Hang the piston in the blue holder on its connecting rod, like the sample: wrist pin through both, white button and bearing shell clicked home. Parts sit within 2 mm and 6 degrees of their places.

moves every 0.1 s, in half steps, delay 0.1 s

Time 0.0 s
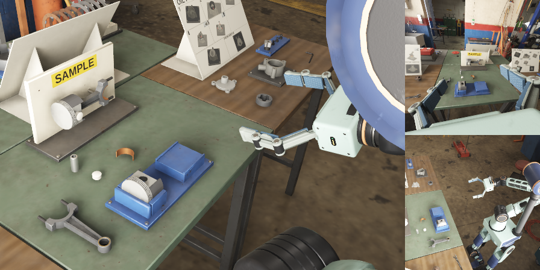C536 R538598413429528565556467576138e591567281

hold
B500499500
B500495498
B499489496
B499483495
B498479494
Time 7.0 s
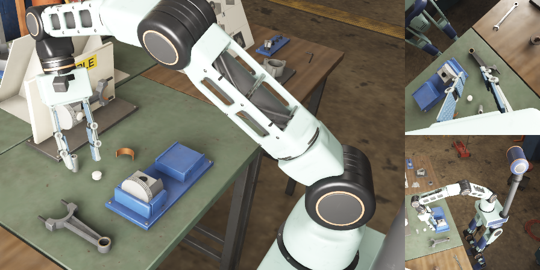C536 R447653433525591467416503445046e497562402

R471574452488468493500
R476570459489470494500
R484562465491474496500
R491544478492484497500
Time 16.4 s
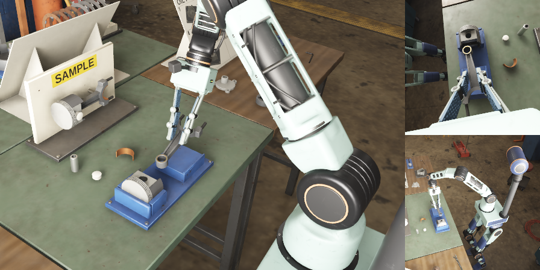C536 R500665474480590461412500547023e517555426

R494524488501508498500
R496510495501504498500
hold
hold
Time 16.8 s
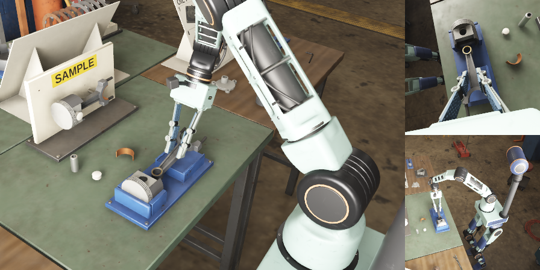C536 R499672472477591465416500554023e515556426

hold
R493500492499500502500e494502495
R488504486
R488504483
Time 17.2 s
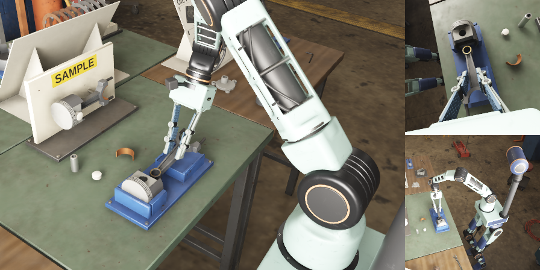C536 R497672471477590464416500554023e515556425

R491500486
R493498490
R494498491
R496494495
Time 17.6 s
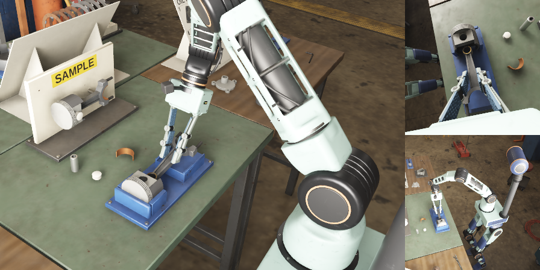C536 R495673468477591464416500554023e514556423

R498492496
R500494497499500502500
R498498496498500503500
R498502496494500505500
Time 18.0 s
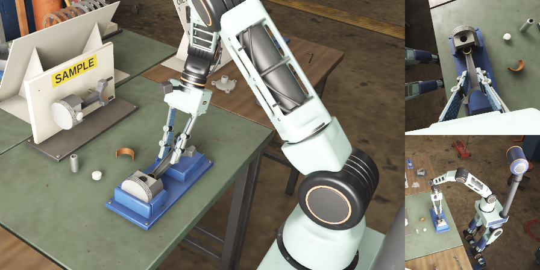C536 R495672467476590464416500554023e514555422

R498506496490500507500
R497510498487500507500
R498512496486500509500
hold
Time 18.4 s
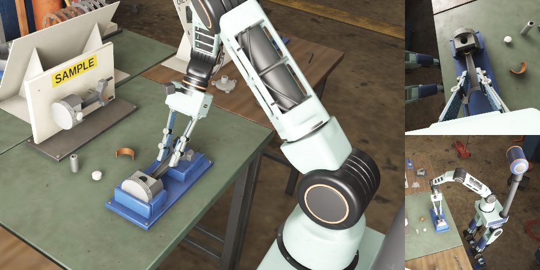C536 R494675466472586457416500554023e514558427

R501500498
hold
hold
R498502496496500502500
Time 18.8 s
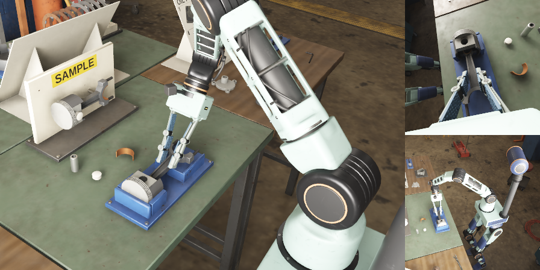C536 R494675466471584455416499554023e515559429

R494506491494500505500
R491506486494500505500
R491504486
R491502486
